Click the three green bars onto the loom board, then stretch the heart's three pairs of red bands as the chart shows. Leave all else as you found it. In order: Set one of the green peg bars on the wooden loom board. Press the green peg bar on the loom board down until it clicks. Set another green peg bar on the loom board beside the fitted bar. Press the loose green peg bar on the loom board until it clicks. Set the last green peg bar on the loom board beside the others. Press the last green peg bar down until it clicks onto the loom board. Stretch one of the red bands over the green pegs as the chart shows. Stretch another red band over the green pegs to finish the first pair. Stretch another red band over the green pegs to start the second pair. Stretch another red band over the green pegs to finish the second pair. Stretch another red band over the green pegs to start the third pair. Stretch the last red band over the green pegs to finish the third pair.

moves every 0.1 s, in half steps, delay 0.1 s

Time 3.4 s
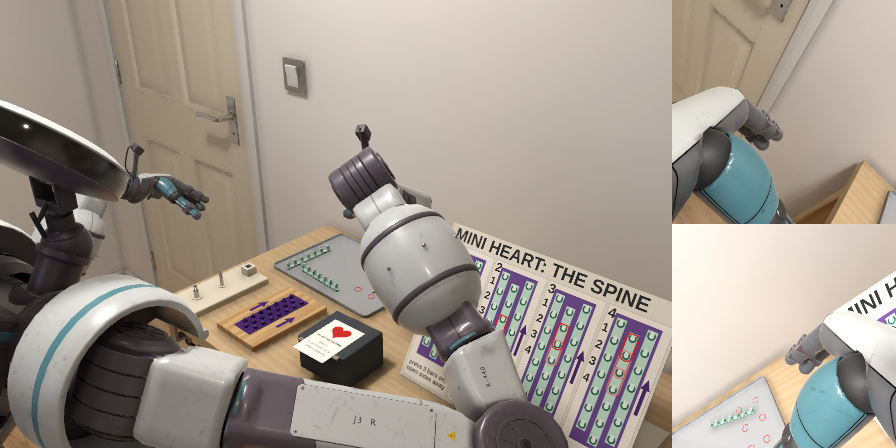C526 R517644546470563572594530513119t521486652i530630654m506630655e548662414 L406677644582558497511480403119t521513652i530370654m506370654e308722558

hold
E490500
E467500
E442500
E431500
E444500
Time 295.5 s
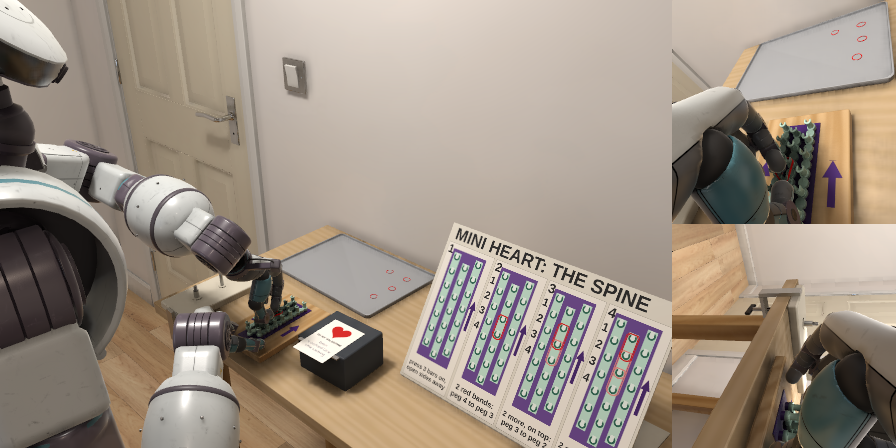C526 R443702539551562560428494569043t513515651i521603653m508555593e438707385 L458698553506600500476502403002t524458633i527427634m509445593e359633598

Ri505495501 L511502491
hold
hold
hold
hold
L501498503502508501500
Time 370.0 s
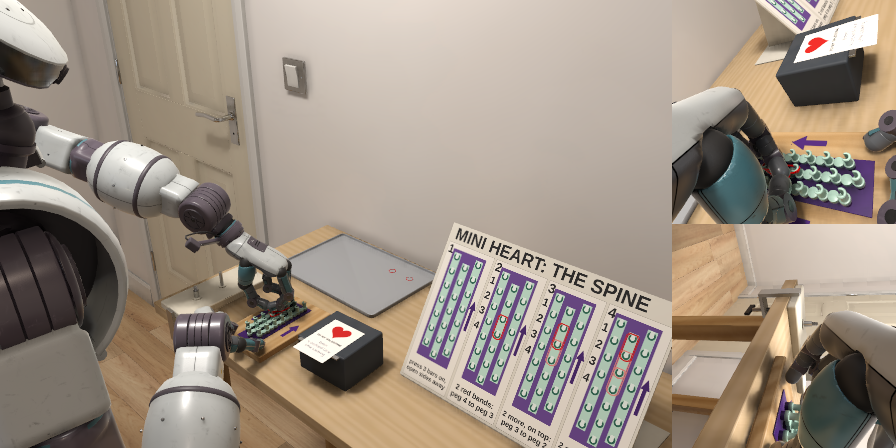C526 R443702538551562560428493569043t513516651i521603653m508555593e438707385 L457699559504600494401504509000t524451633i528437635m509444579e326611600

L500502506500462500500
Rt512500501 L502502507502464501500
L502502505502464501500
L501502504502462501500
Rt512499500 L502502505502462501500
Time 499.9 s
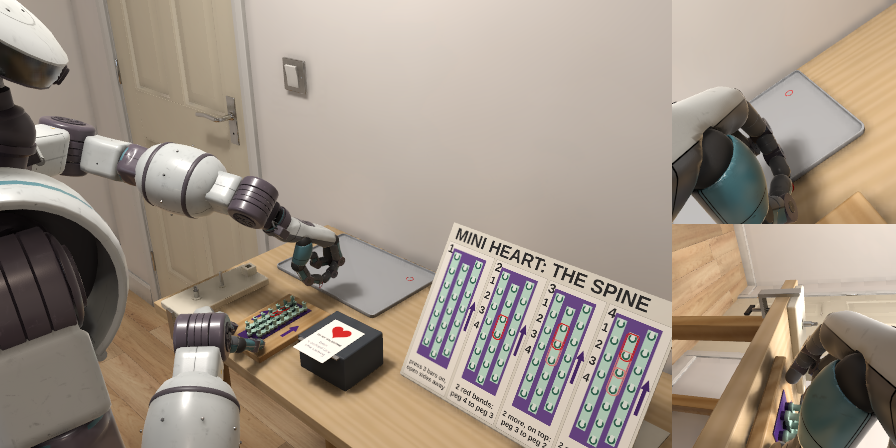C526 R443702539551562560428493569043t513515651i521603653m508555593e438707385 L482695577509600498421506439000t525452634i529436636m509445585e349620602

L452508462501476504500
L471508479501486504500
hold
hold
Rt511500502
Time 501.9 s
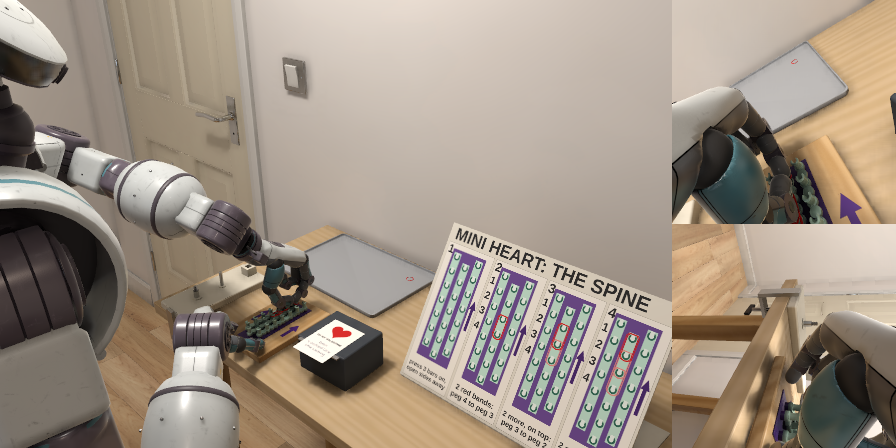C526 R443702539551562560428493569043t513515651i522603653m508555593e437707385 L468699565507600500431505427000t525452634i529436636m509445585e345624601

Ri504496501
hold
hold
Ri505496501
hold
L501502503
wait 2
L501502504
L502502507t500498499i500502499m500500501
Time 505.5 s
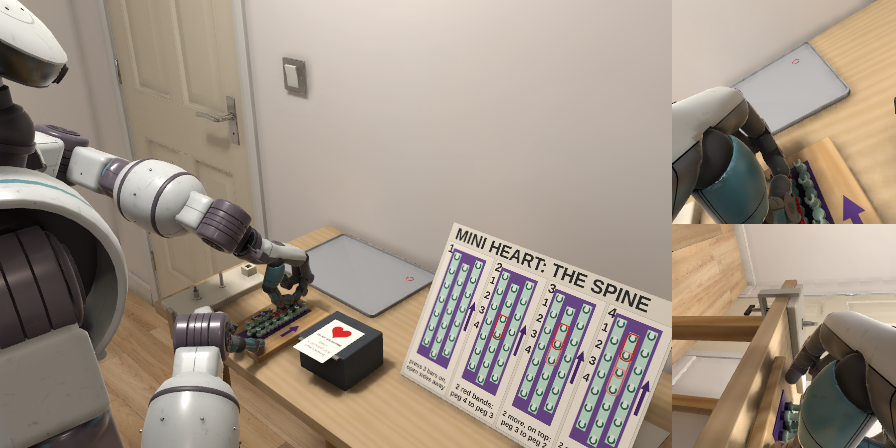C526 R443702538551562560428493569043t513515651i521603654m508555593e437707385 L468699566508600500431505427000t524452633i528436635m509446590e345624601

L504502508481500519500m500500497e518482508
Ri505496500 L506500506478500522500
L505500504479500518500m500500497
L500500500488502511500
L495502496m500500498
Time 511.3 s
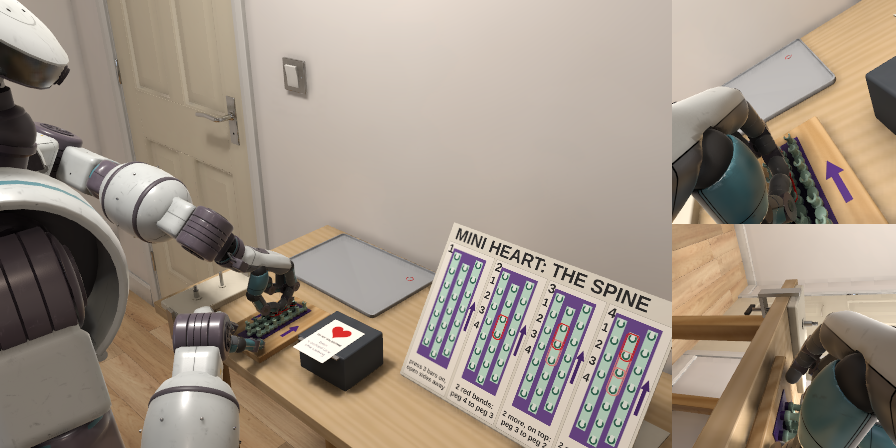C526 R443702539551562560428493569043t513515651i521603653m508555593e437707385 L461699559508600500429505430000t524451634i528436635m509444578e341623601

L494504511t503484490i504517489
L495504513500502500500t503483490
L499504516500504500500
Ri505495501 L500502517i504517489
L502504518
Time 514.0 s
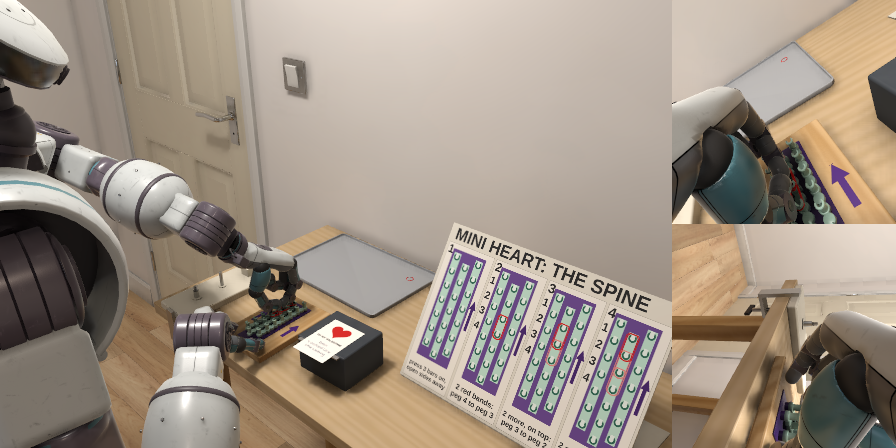C526 R443702539551562560428493569043t513515651i521603653m508555593e437707385 L463699560507600499426505433000t524451633i528437635m509444578e340622601

L516498497t501489494i502511493
L517494500t501487493i501513492m500500501
L515492501t502485491i502514490e514494503
L508494501t503483490i504516489
Ri505496501 L502500501t502485492i503514491
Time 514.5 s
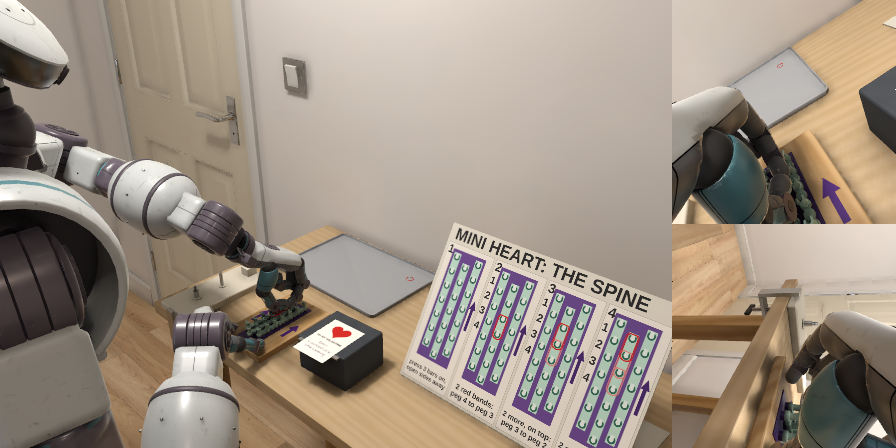C526 R443702539551562560428493569043t513515651i521603653m508555593e437707385 L467697559507600499426505433000t524451634i528437635m509444578e344623601

L499508497t502486492
L495510496t502485492
L492510499t502483490i503516489
L490508503t503482489i504517488
L489506507t502485492i503514491m500500499
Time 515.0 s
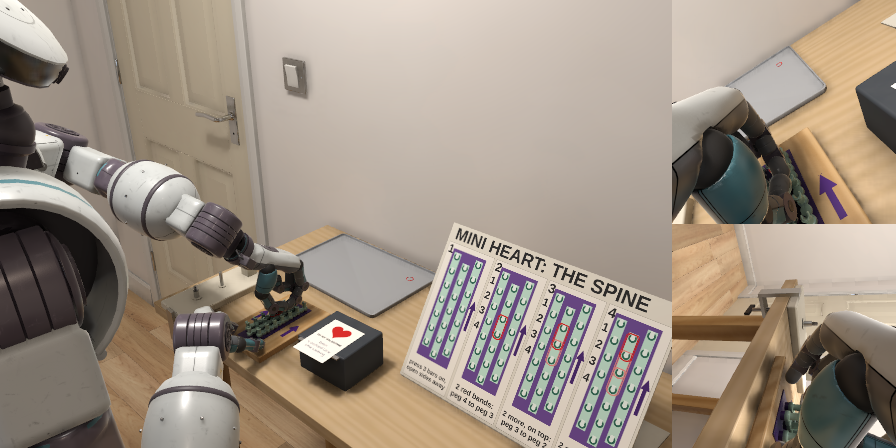C526 R443702539551562560428493569043t513515651i521603653m508555593e437707385 L465698558507600499426505433000t524451634i528437635m509444579e344623601

L490504509
L490502509t501489494i502511493
L492502512t501491495i502509494
L493502514
L493502514
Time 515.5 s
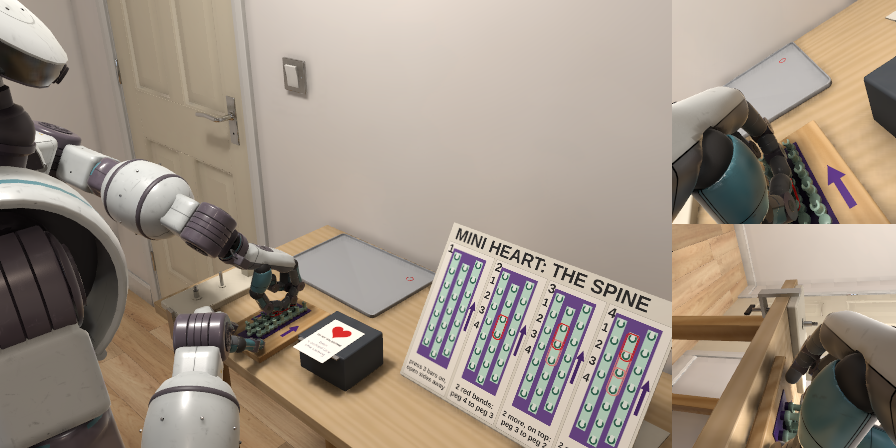C526 R443702538551562560428493569043t513515651i521603653m508555593e437707385 L463699560507600499426505433000t525451634i529437635m509444578e340622601

L495502515m500500501
L499502516t501489494i501511493
L500502517t501488493i501512492
L502502513t502486492i502514491
Lt501484491i501515490
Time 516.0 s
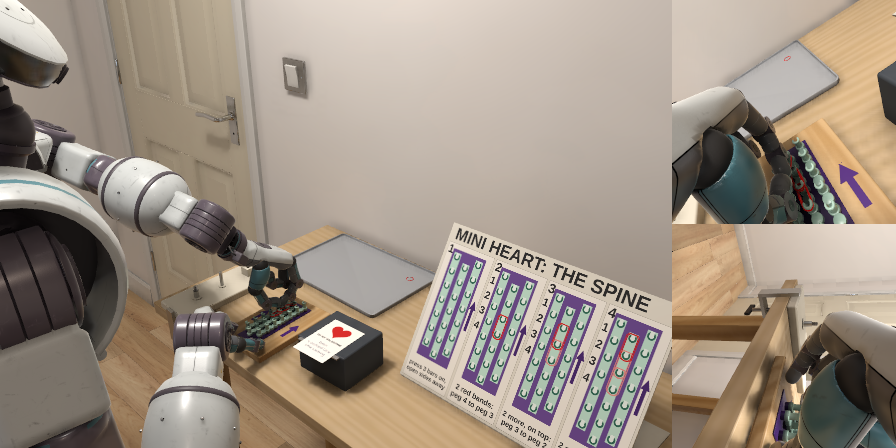C526 R443702538551562560428493569043t513515651i521603653m508555593e437707385 L462699563507600499426505433000t525451634i530437635m509444579e338621601

L500504506t502483490i502516489
Lt503482489i504517488
Rt511499501 L500502506
Ri505495501 L503500503
L505500498503498499500
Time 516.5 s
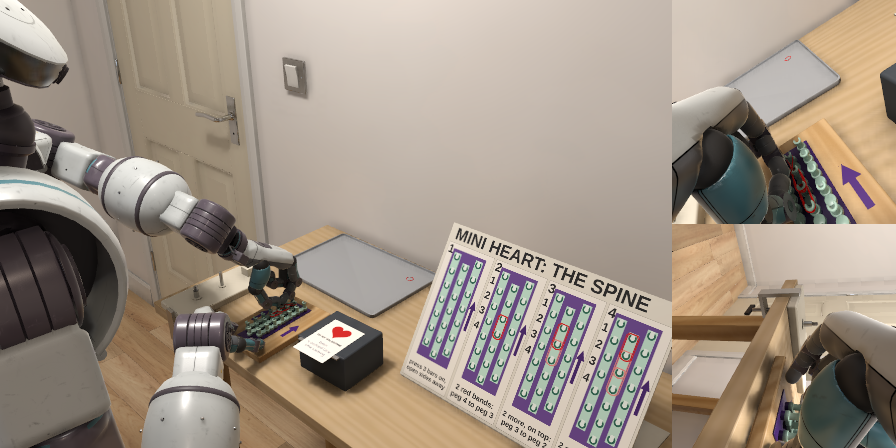C526 R443702538551562560428493569043t513515651i521603653m508555593e437707385 L462699564507600499426505433000t524451633i528437635m509444579e337621601

L506500494
L506496494
L504490495
L502486494
L501490492t502486492i503514491m500500499e508494503
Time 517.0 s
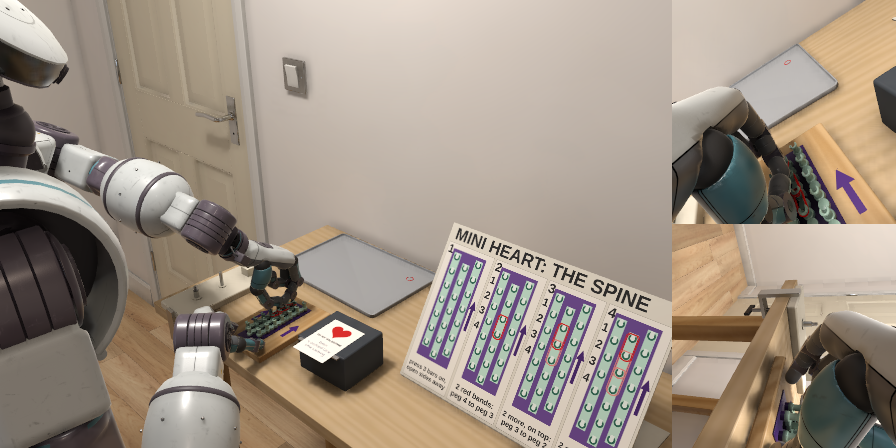C526 R443702539551562560428493569043t513515651i521603653m508555593e438707385 L463697562508600500427506432000t524451633i528437635m509444579e339622601

L502498488t502490495i502510494
Rt511500501 L500508487t502491496i502509495
Ri505496500 L499514491t501490495
L499516496t501489494i501511493
L498516499t501487492i501513491m500500501
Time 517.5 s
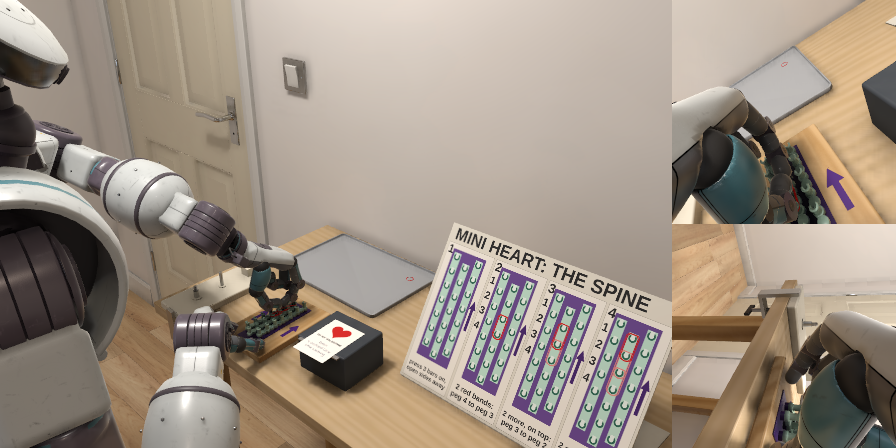C526 R443702539551562560428493569043t513515651i521603653m508555593e438707385 L463697558508600500427506432000t525451634i530437636m509444578e341622601

L496510505t502485491i502514490
L492504510t503484490i504516489
L492502512t503482489i504517488
L492502512
L493502514
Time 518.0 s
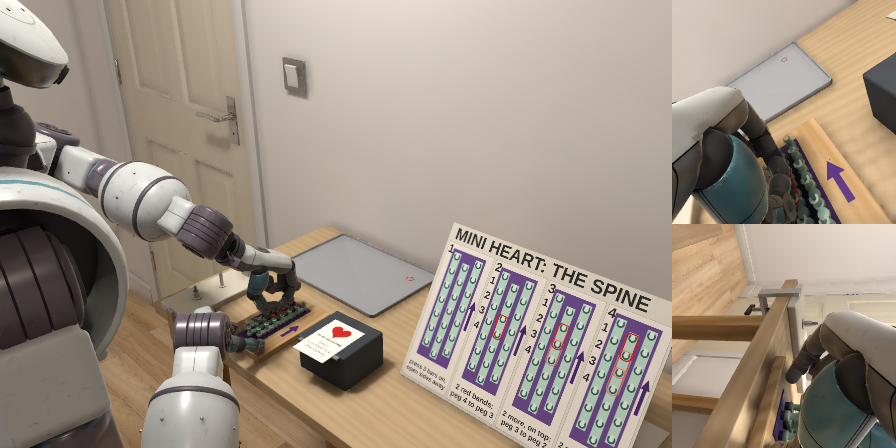C526 R443702539551562560428493569043t513515651i521603653m508555593e437707385 L461699559508600500427506432000t524450633i528437635m509444579e339622600

L495502515
L498502512
hold
hold
Ri504496501
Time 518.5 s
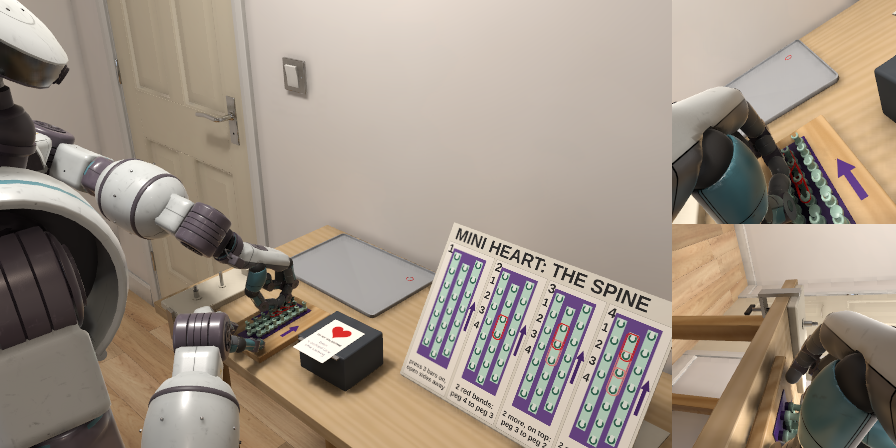C526 R443702539551562560428493569043t513515651i521603653m508555593e437707385 L460699562508600500427506432000t524450633i528437635m509444579e337621600

hold
L500502506
Ri505496501 L501500511499500502500
L502500513
L504502512
L505504510
L506504508
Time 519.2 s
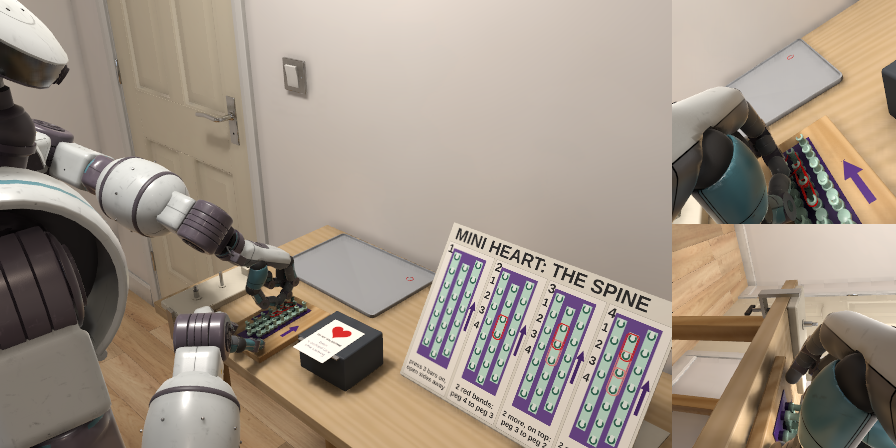C526 R443702538551562560428493569043t513515651i521603653m508555593e438707385 L461699564507600500426505432000t524450633i528437635m509444579e337621601

L504502506
L502502505
hold
hold
L503504503497498501500t503484491i504515490m500500499
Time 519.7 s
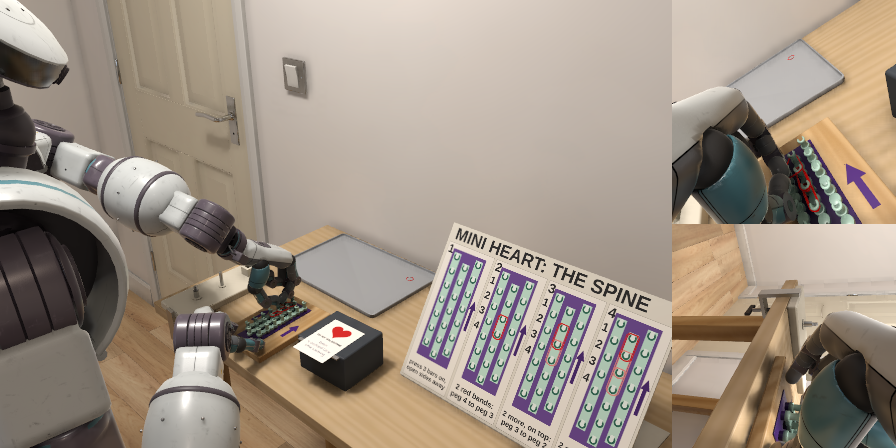C526 R443702538551562560428493569043t513515651i521603653m508555593e438707385 L461699565507600500426505432000t524450633i528437635m509444579e337621601

L505504504496496501500t502486492i503514491
L509504505497492501500
L509504505499488502500t502487493i503512492
Rt512500501 Lt502492495i502507495m500501504
Lt501499498i500498498m500501507
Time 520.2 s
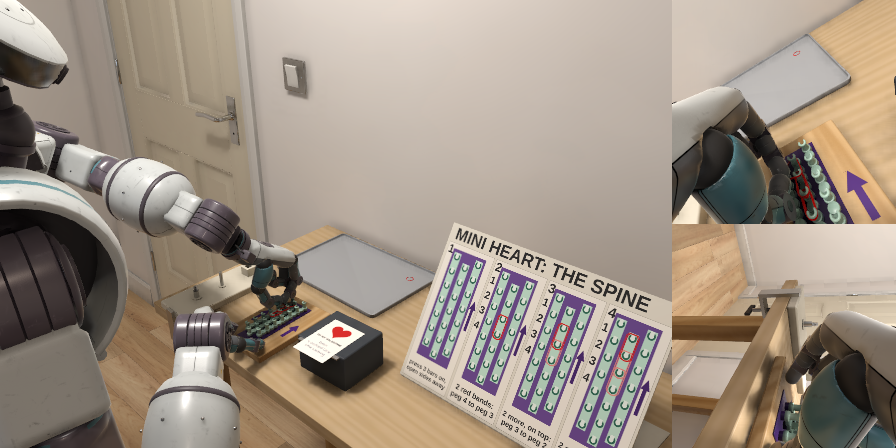C526 R443702538551562560428493569043t513515651i521603653m508555593e438707385 L463699565506600499431503428000t524451633i528437635m509444578e340622601

Lt500505500i499491500m500501512
Lt500506500i498490501m500499509
Lt500506501i498492501m500500507
Li499495501m500501504
Li499497500
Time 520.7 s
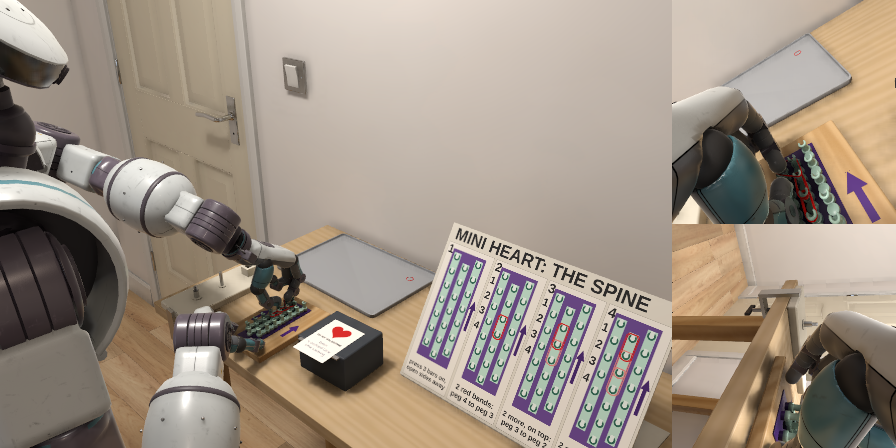C526 R443702538551562560428493569043t513515651i521603653m508555593e438707385 L463699565506600499431503428000t524456633i527426635m509445591e340622601

hold
hold
Ri506496500 L503504503i499500500e503494503
L505504504i500501500
L509504505
L511502506i500502501
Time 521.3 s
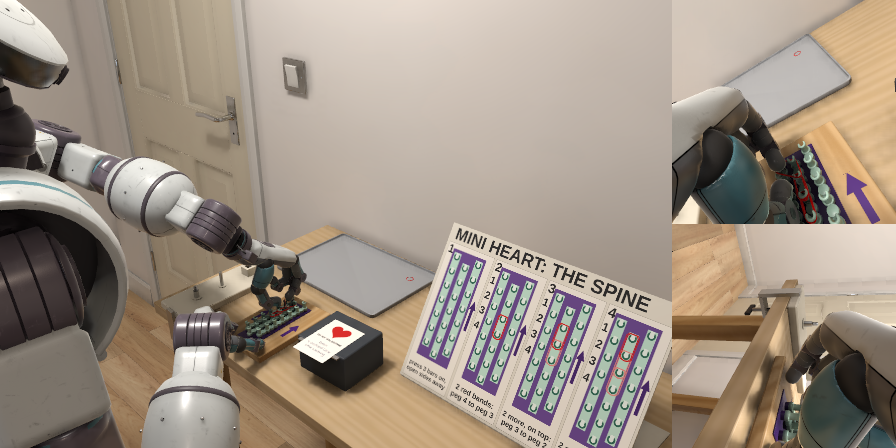C526 R443702539551562560428493569043t513515651i521603653m508555593e438707385 L463699565506600499431503428001t524457633i527425635m509446593e341621601

L509500505
Ri506495501 L506500506500502500500
L506498508500506500500t500499500i500501500
hold
Ri505495501 L501502503498502499500i500500499
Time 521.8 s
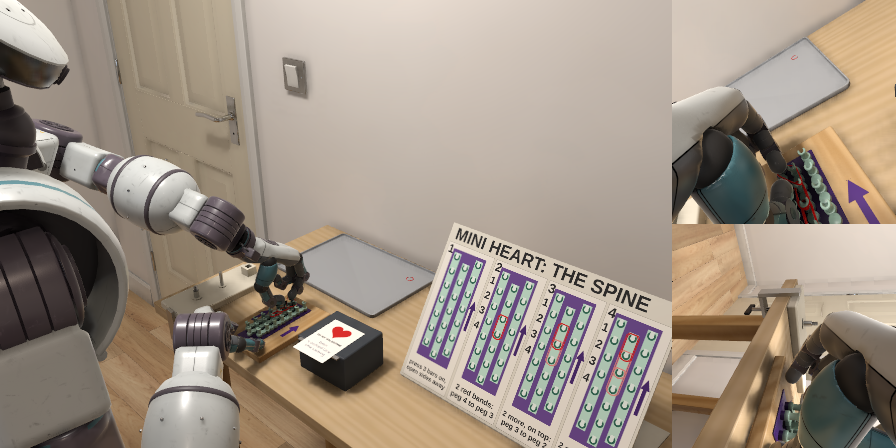C526 R443702539551562560428493569043t513515651i522603653m508555593e437707385 L465698566506600499429503429000t524457633i527428636m509446593e341621601

hold
L501502503
Lt500498500i500502500
L497502501500496500500t500495500i500504501
L494504498500494500500i500504501
L492504497500496500500t500495500i501505500
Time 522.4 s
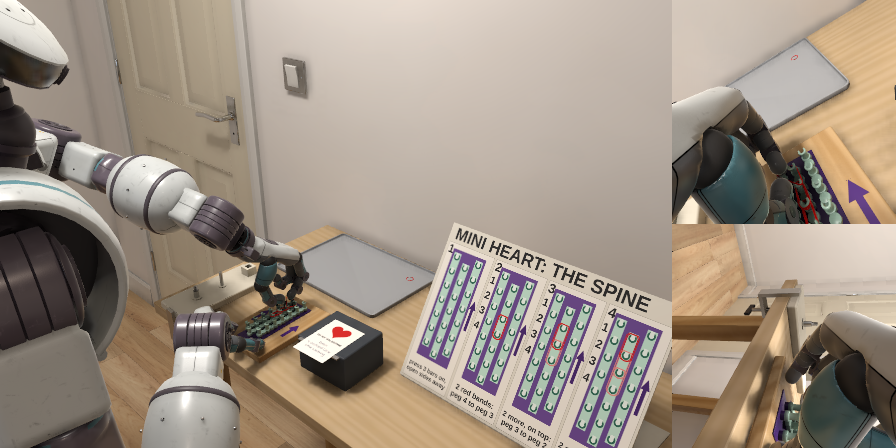C526 R443702539551562560428493569043t513515651i522603653m508555593e438707385 L464698566506600498430503429000t524455633i527430635m509446593e341621601

L492504497t500496500i501505499
Ri505495501 L492504499t500496500i501505499
L492504497t500496500i501505499
L492504497t500495499
L492502497t500499499i500501499
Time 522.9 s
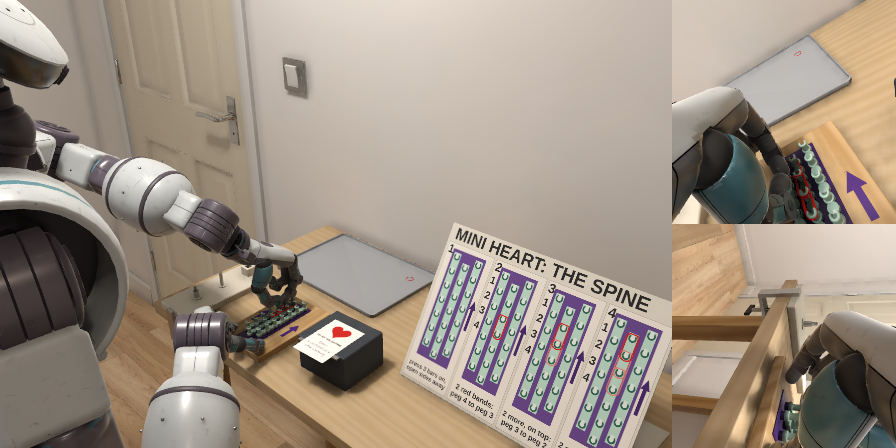C526 R443702539551562560428493569043t513515651i522603653m508555593e438707385 L462699564507600499431504428000t524450634i528435636m509446593e340621601

Lt501492495i501508495m500500498
Lt502486491i503514490m500501496
L501504503t503481488i504518487
Li504518488m500500496
Lm500500496
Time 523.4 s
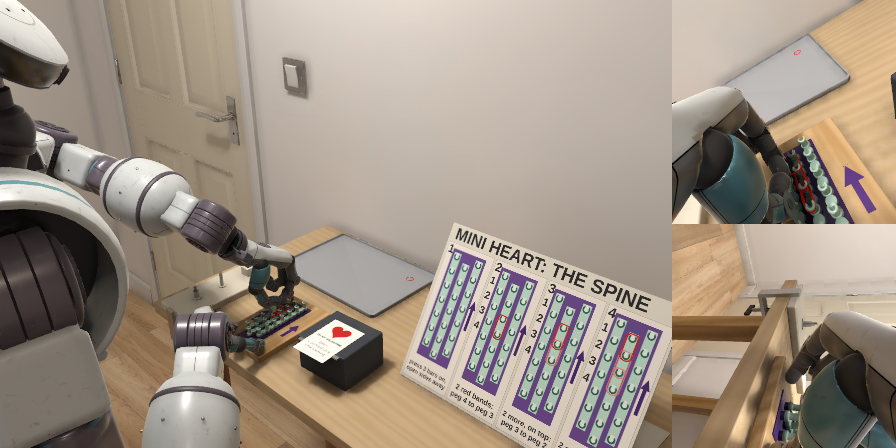C526 R443702539551562560428493569043t513515651i522603653m508555593e438707385 L461699564506600499431503428000t524449634i528435636m509447590e339621601

Rt512501502 L501502503500512500500m500500496
Ri504496501 L501502503503526499500m500500496
L499502502501532498500m500500496
Rt512500501 L499502502501532498500m500500496
Ri505496500 L501500503501534498500m500500497e474472502
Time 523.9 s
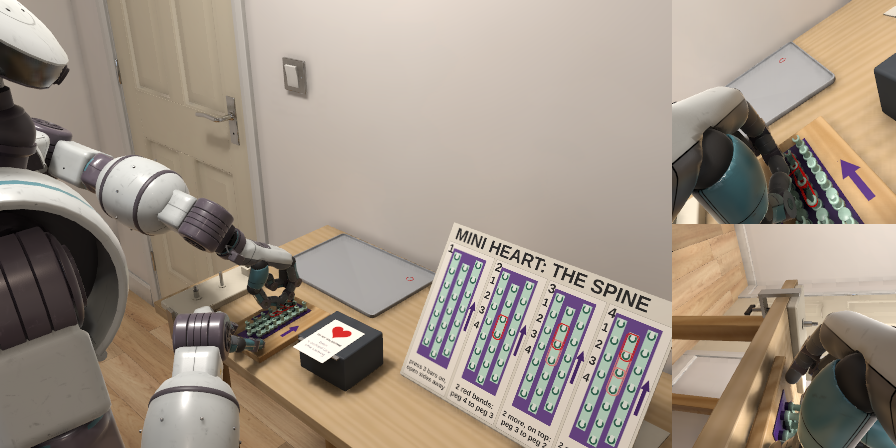C526 R443702538551562560428493569043t513516652i521603654m508555593e437707385 L461699563506600499421504439000t525449633i528435636m509446583e335619601

L502500501499536497500m500499497
L502500501498538499500
Rt512499501 L500502500498538499500m500498498
L502500501496536499500
L502502501496536499500
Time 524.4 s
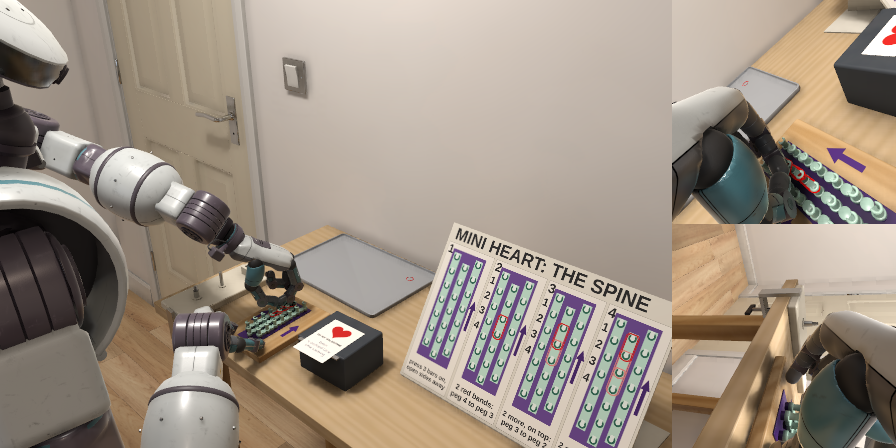C526 R443702538551562560428493569043t513516652i521603653m508555593e437707385 L461699563506600498405505469000t525449633i528435636m509445579e330613601

Rt511499501 L502502501498538499500
L503500499498538499500
L503500499498536499500e507480504
L504500499498536499500
Rt511499500 L505502498498538499500
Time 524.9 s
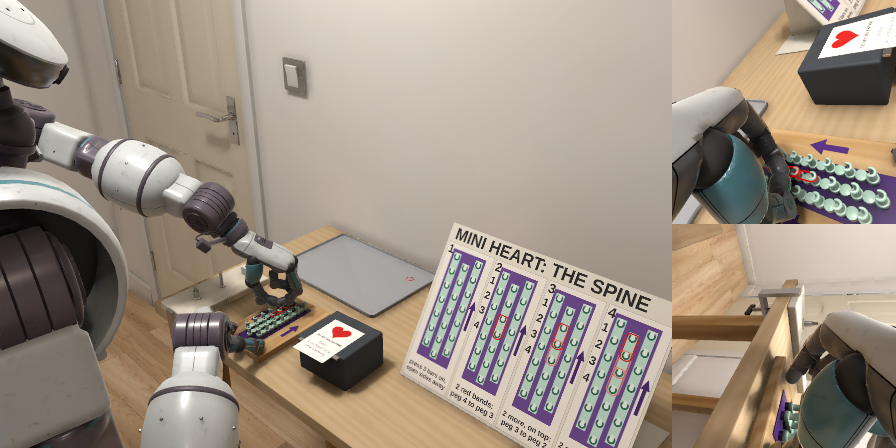C526 R443702539551562560428493569043t513515652i521603653m508555593e437707385 L461699562504600495400504503000t525449633i528435636m509444578e329609602

L503502497498538499500
L504500499498536499500e519484507
L504500499498536499500
L504502499498536499500
L503504499498534499500
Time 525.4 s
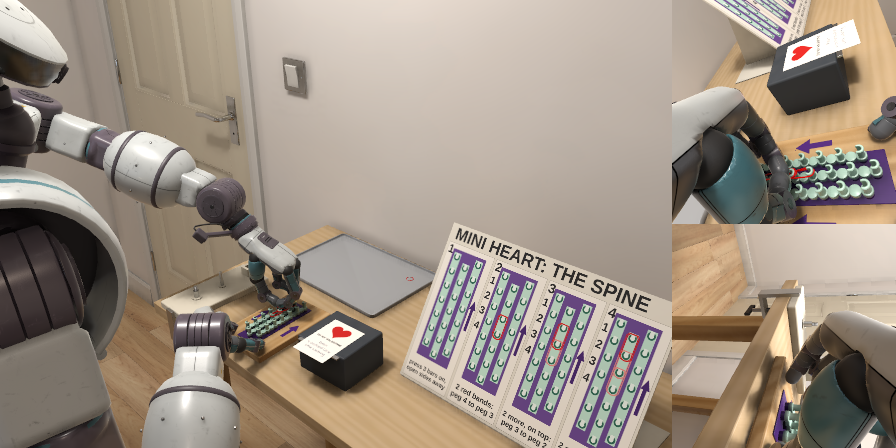C526 R443702539551562560428493569044t513515651i521603653m508555593e438707385 L462699561503600494407505537000t525449633i528435636m509444578e334605603

L503500499500522500500
hold
Rt510500501
Rt511500501
Rt511501502
L498504506497496501500
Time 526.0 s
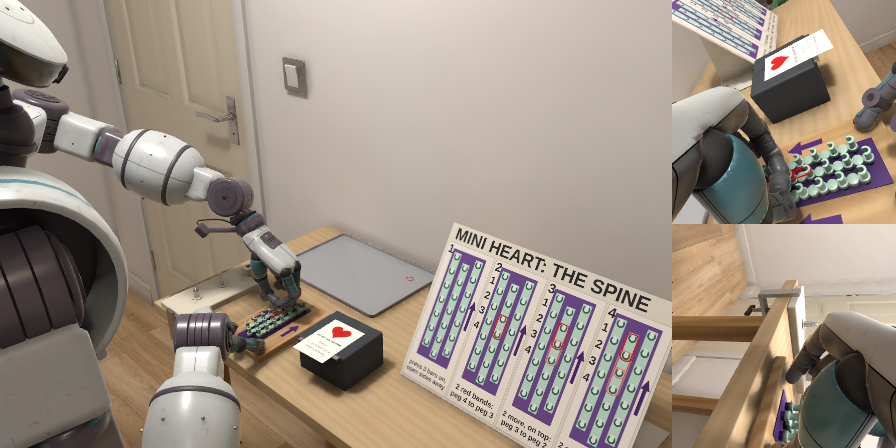C526 R443702539551562560428493569044t513515651i521603653m508555593e438707385 L462699561502600493415505552000t525449633i528435636m509444578e337606603

L497504509497492501500
L496502511500484500500
L498502512500476500500
L499502508500474500500
Ri506496501 L500502506500476500500e490492499
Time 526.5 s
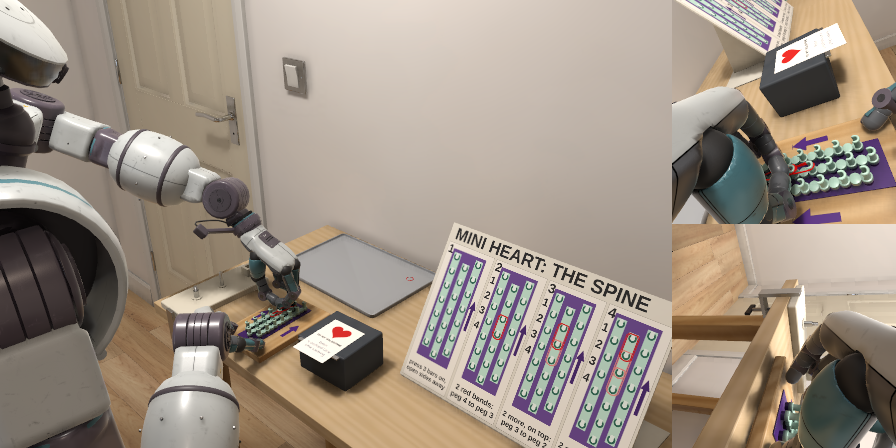C526 R443702538551562560428493569043t513515652i521603653m508555593e437707385 L461699562502600493409505541000t525449633i528435636m509444578e334605603

L502502507500476500500
L502502505500476500500
L501504504500474500500
L500502506500470500500
L500502506502468501500
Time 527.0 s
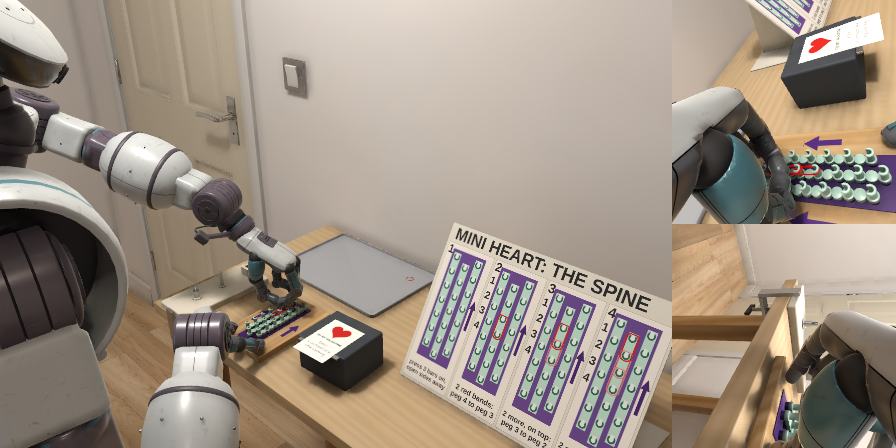C526 R443702538551562560428493569043t513516652i521603653m508555593e437707385 L461699563504600493402505519000t525449633i528435636m509444578e332605603

Rt511499500 L501502504502468501500
L501502503500466500500
L501502504500464500500
L501502504502462501500
Rt512500501 L501502503503462499500
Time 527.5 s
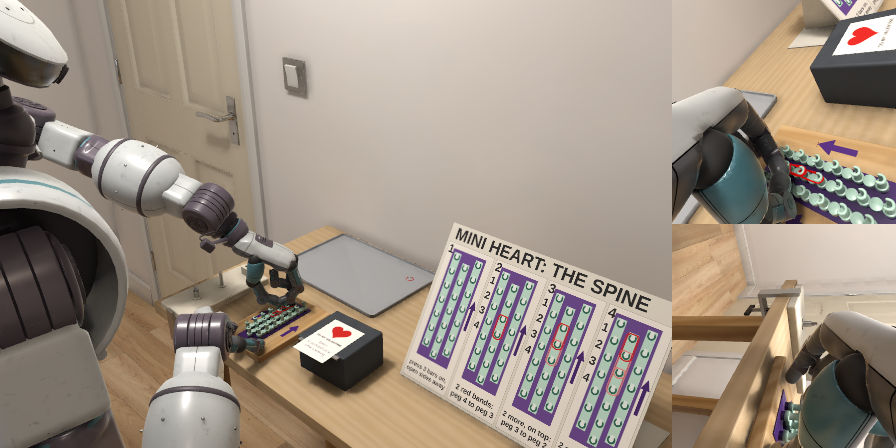C526 R443702539551562560428493569043t513515651i521603653m508555593e438707385 L461699564505600494401504488000t525449633i528435636m509444578e329609601

Ri505496501 L501500503503464499500
L501500503500464500500e515514501
L501502503500462500500
L501502503502462501500
Rt512500502 L499502502502466501500
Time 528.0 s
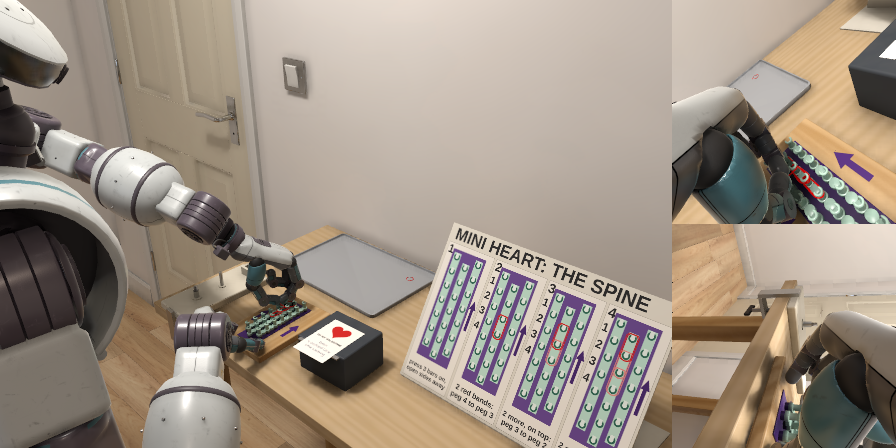C526 R443702539551562560427493568043t513515651i521603653m508555593e438707385 L461699564507600496411505454000t525449633i528435636m509444578e332614601

L499502502502468501500
L501502503502468501500
L501504503501470503500
L501504503501482503500
hold
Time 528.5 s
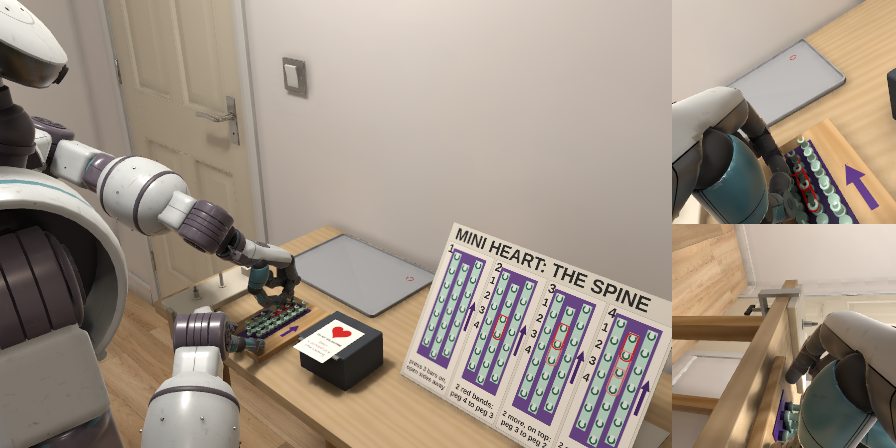C526 R443702538551562560428493569043t513515652i521603653m508555593e438707385 L461699564508600499429505429000t525449633i528435635m509444578e338620601

hold
L501502503499484502500e520506503
L501502503497466501500
L502504501499460502500
Ri505496500 L502504501499462504500
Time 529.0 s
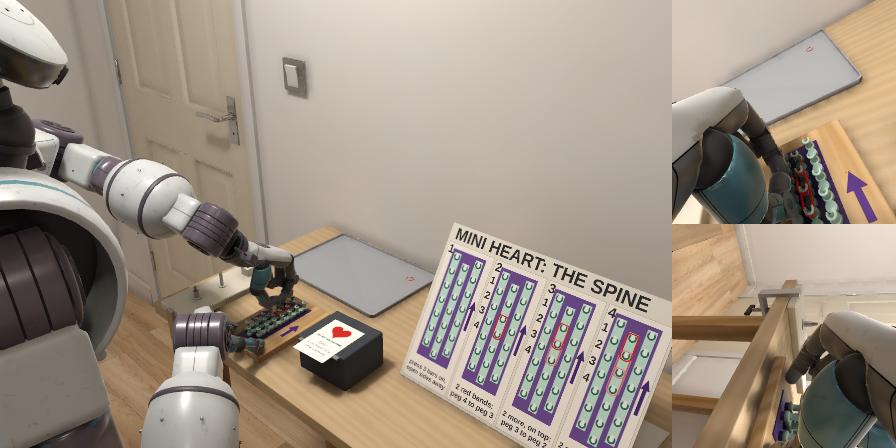C526 R443702538551562560428493569043t513515652i521603653m508555593e437707385 L461699564508600500441504420000t525449633i528435635m509444578e343622601

L502502501499462504500e547522497
L502502501501462503500
Rt512499500 L504504501501462503500
L502504501501464503500t503482489i504517489
L501502503501476503500t502488492i503512492m500501503
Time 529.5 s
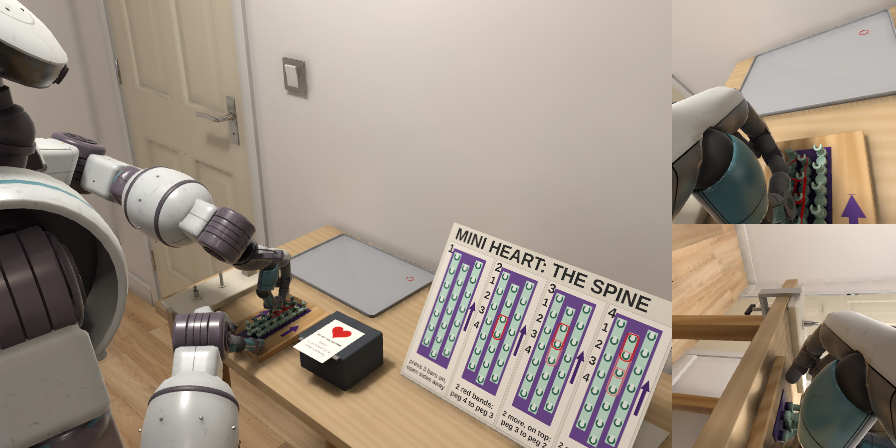C526 R443702539551562560428493569043t513515651i521603653m508555593e437707385 L461699564507600501474503404000t525449633i528435635m509444578e354629600

Lt500499497i500501497m500502509
Lt500506500i499493500m500501508
Lt500507500i499491500m500501508
Ri505496501 Lt500508501i499491501m500500504
Rt512500501 Lt500504501i499494501m499500506
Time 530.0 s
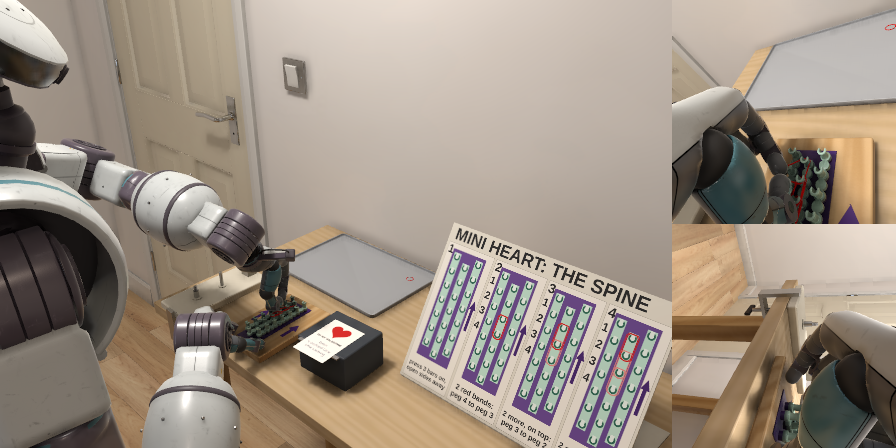C526 R443702539551562560428493569044t513515651i521603653m508555593e438707385 L461699564506600502484503401000t524453633i527430635m509446587e358632599

Lt500501500
Rt512500502 Lt500499500
hold
Rt513501502
Rt513500501
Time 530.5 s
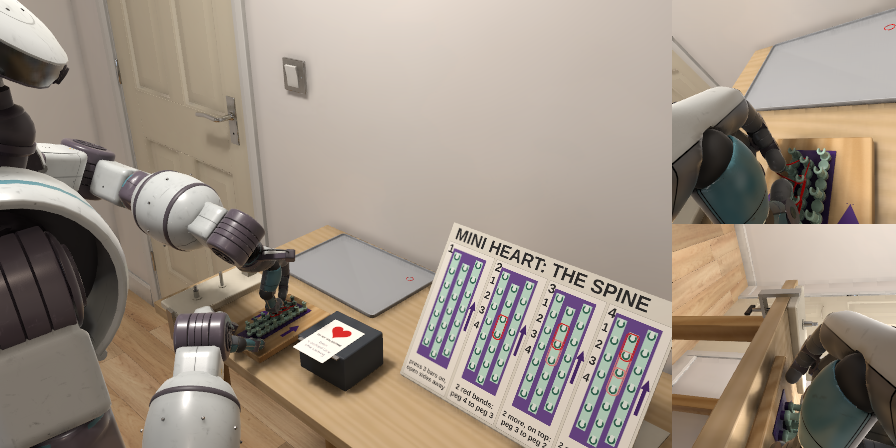C526 R443702539551562560428493569043t513515651i521603653m508555593e438707385 L461699564506600503484503401000t524457633i527426635m508446593e358632599

Li500499501
Ri505495501 Li500500501
hold
L501502503i499500501
L502502501500504500500
L505502498500508500500
L508502496498514499500
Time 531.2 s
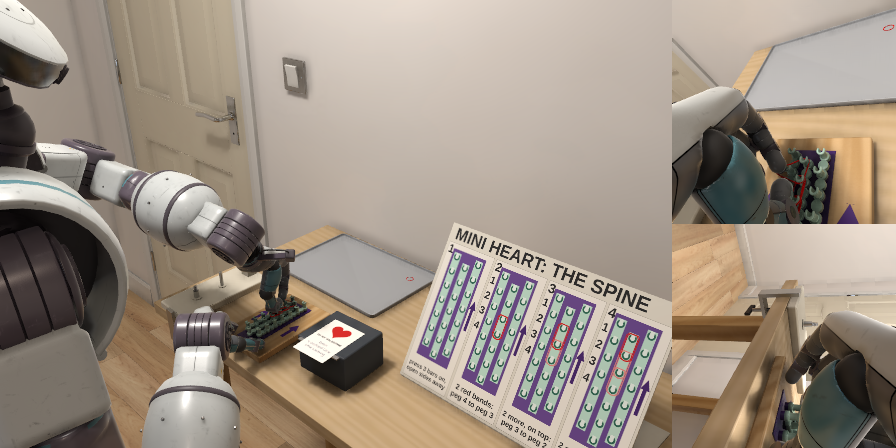C526 R443702539551562560428493569043t513515651i521603653m508555593e438707385 L461699564506600503482504402000t524456633i527426636m508446593e358632599

L510502495498520499500e490484505
L510502497500524500500i500501500e489482507
L511502498500522500500
L507504498498514499500
Li500501499
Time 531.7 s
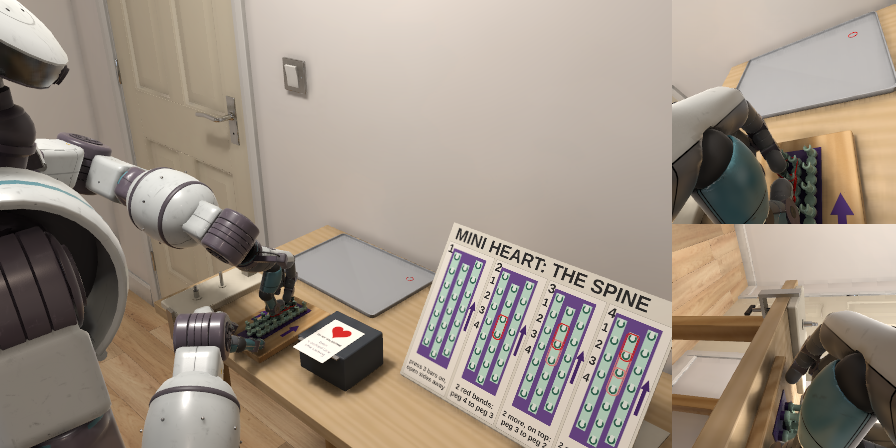C526 R443702539551562560428493569043t513515651i521603653m508555593e438707385 L464699562505600502465504406000t524456633i527427636m508446593e356629600

hold
hold
L506502502500506500500
L511502499500516500500
L513502498498522499500
